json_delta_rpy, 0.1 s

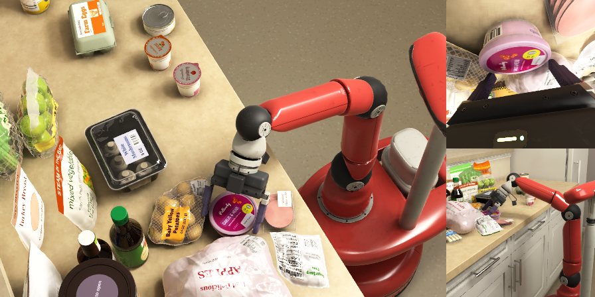R 501 144 960, 51 46 -73, -67 74 0, 110. Camera 780 805 2428, -20 -48 -85, -89 44 -4

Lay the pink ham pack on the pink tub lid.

{"arm": {"position": {"x": -0.4, "y": 0.0, "z": 5.2}}}
